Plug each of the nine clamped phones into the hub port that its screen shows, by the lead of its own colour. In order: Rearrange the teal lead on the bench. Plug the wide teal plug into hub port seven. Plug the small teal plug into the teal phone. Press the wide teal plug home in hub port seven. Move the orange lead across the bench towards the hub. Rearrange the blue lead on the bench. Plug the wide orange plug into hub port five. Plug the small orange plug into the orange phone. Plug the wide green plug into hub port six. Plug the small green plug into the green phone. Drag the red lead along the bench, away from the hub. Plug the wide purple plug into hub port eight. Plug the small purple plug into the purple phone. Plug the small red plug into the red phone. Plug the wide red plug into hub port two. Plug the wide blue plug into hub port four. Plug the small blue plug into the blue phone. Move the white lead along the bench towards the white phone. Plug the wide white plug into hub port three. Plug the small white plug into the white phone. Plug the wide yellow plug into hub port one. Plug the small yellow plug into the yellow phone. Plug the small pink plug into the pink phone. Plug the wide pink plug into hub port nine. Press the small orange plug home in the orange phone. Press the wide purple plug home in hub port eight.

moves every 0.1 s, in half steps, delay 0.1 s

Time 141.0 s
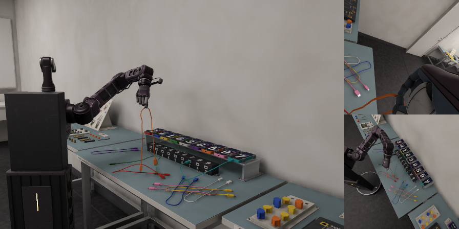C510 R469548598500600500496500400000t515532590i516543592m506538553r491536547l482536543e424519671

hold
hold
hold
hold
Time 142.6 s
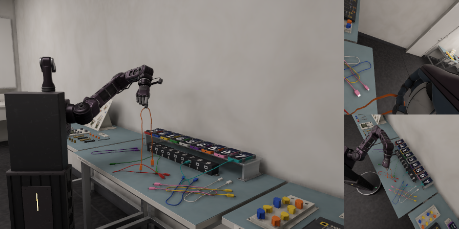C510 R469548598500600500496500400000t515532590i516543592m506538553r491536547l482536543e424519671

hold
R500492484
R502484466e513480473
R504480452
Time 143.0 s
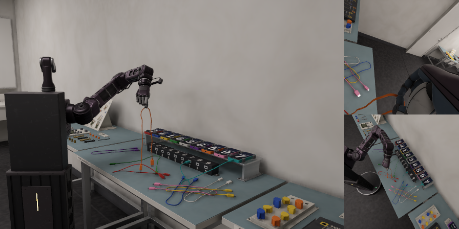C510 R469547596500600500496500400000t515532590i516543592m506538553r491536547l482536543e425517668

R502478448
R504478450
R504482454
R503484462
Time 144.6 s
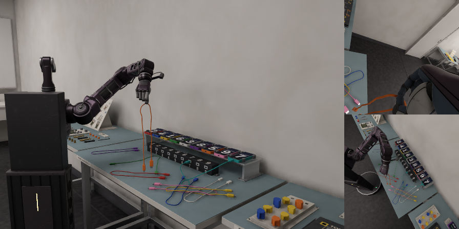C510 R471541580500600500496500400000t515532590i516543592m506538553r491536547l482536543e431511657

hold
hold
hold
hold
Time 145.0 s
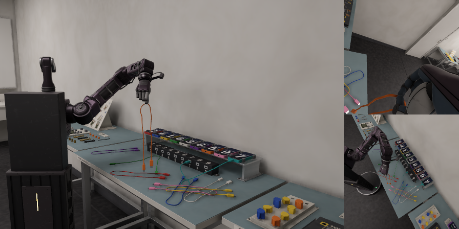C510 R471541580500600500496500400000t515532590i516543592m506538553r491536547l482536543e431511657

hold
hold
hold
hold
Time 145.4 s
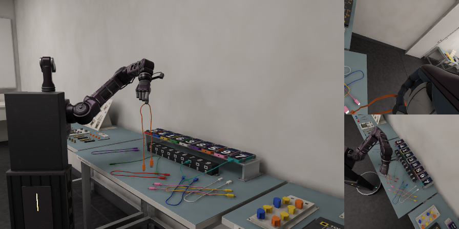C510 R471541580500600500496500400000t515532590i516543592m506538553r491536547l482536543e431511657

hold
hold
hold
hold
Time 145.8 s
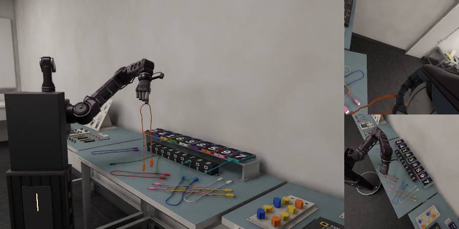C510 R471541580500600500496500400000t515532590i516543592m506538553r491536547l482536543e431511657

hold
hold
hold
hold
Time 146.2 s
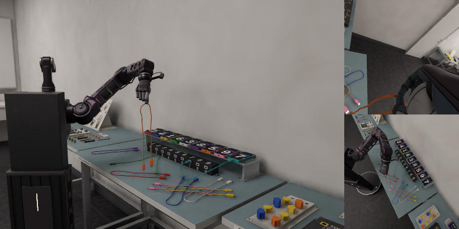C510 R471541580500600500496500400000t515532590i516543592m506538553r491536547l482536543e431511657

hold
R495500505500496500500
R488500529500486500500
R479498558500474500500e458504547
R472496581500464500500e440510561
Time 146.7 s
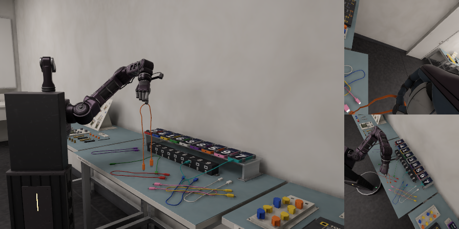C510 R470541584500600500503500400000t515532590i516543592m506538553r491536547l482536543e426511662

R470498593500458500500
R468498595500456500500
R468498595500456500500
R468498595502454500500e418518546
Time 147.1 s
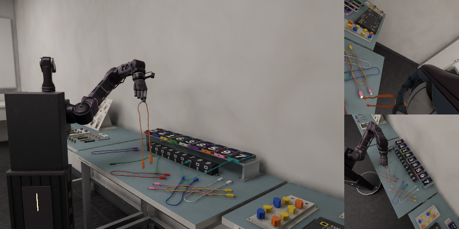C510 R464541604500600499533499406000t515532590i516543592m506538553r491536547l482536543e407512675

R470498595502454500500e432534546
R470498595502456500500e429530538
R470500595500456502500e418518524
R468500593500456500500e423522519
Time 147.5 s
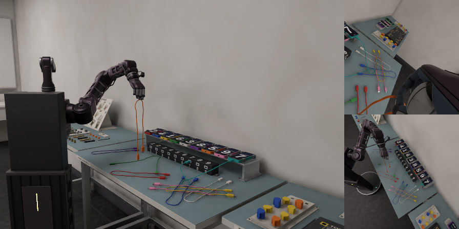C510 R458541625500600500562500422000t515532590i516543592m506538553r491536547l482536543e390518683

R471506589502456500500e446544526
R485536571502464500500e480566532
R503564543502474500500e508574531
R521574509502486500500e522550519
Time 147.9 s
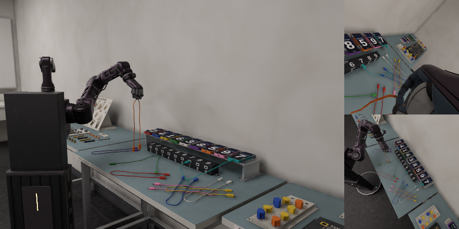C510 R453546642500600499582499443000t515532590i516543592m506538553r491536547l482536543e384531689

R534570482e531524508
R540556467
R545540465
R549532466
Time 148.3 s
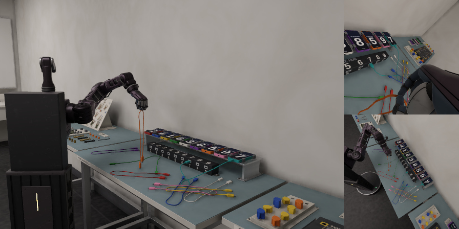C510 R461560639500600500585500447000t515532590i516543592m506538553r491536547l482536543e393534690

R549528466
R549530466
R546532467e551486482
R544534469e547488482
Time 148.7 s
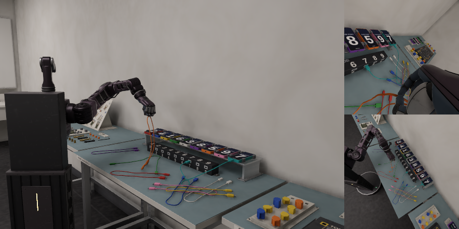C510 R472567632500600500585500447000t515532590i516543592m506538553r491536547l482536543e405533687

R542536469e551498482
R542538471e553506482
R544540471
R542540471
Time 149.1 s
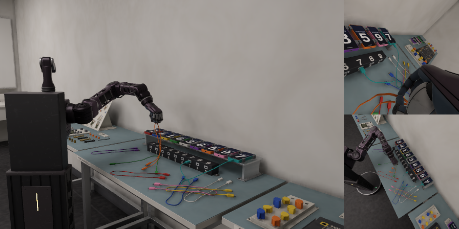C510 R482575625500600500585500447000t515532590i516543592m506538553r491536547l482536543e416533683

R540542473
R538544472
R537544474
R537546474
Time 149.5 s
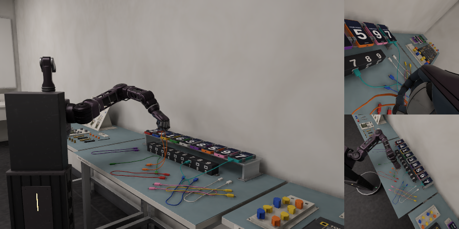C510 R491585619500600500585500447000t515532590i516543592m506538553r491536547l482536543e426536678

R537546474
R535546474
R533548476
R533550478
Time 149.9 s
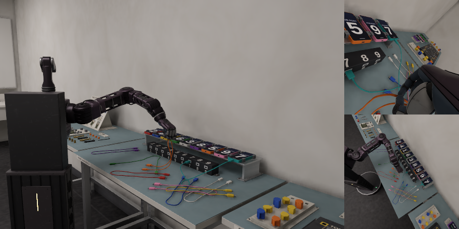C510 R500595614500600500585500447000t515532590i516543592m506538553r491536547l482536543e436542672

R533550478
R531552478
R529554479
R528554481
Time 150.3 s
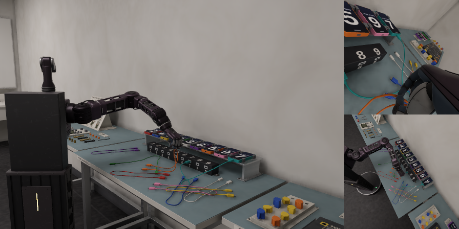C510 R507607609500600500585500447000t515532590i516543592m506538553r491536547l482536543e443547666

R527556481
R524556483
R522556483
R522558485
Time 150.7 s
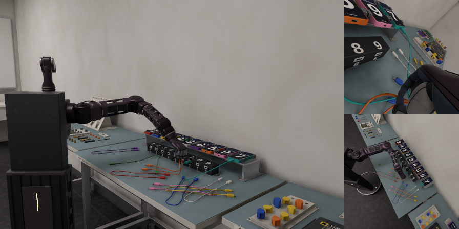C510 R513619606500600500585500447000t515532590i516543592m506538553r491536547l482536543e449553659

R520558486
R515556490
R511552491
R509542493
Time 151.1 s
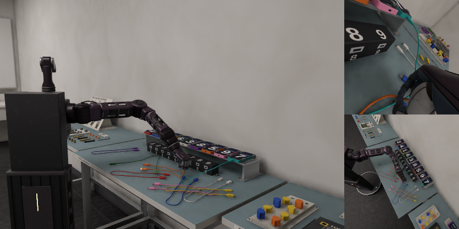C510 R518632603500600500585500447000t515532590i516543592m506538553r491536547l482536543e453559653

R504530497
R500514498
R498504500
hold
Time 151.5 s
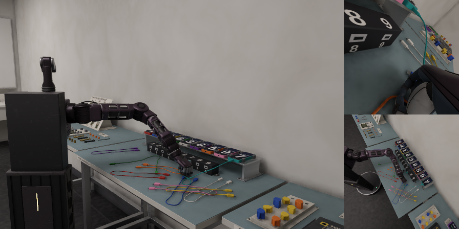C510 R519637602500600500585500447000t515532590i516543592m506538553r491536547l482536543e454560650

hold
Rt502515491i503486490r500501500
Rt500508495i501494494m500500502r500500501l501499502
Rt499494500i499510499m500499506r500499503l500499503
Rt498483500i497521500r500499505l501498506
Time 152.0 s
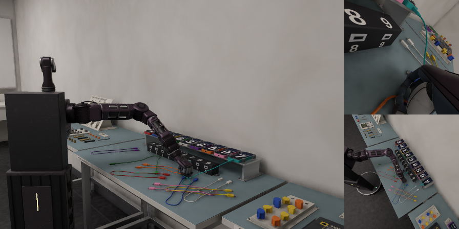C510 R519638602500600500585500447000t516532590i519544591m506537555r491535548l482535544e454560650

Rt497481501i495524500m500500505r500499504l500499503
Rt498484501i496515500m500500505
Rt499494500r500500502l500500501
hold
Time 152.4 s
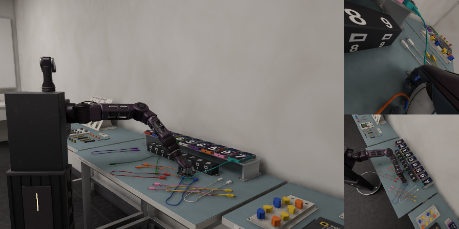C510 R519638602500600500585500447026t513513591i513566591m506536562r491534553l482534547e454560650

Rr500500502
Rl500500501
Rl500500501
Rr500500501
R498496500
R498484500r500499501
R496470500e499484506
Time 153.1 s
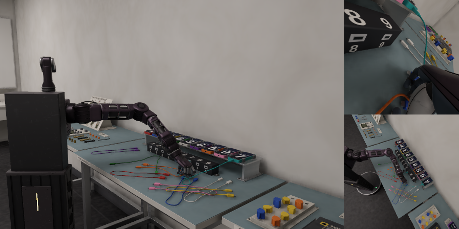C510 R519636602500600500585500447025t513513591i513566591m506536563r492534555l482534549e454560650

R496460501
R498454502
R498452500
R496450500
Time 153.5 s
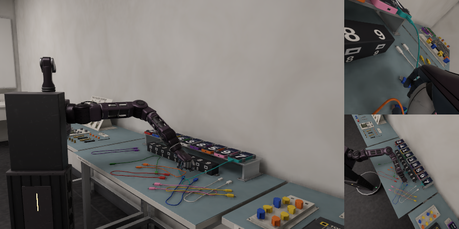C510 R519627602500600500585500447025t513513591i513566591m506536563r492534556l482534549e453556653

R492438503500492500500
R485430510500482500500
R470440518500464500500
R456458527500446500500
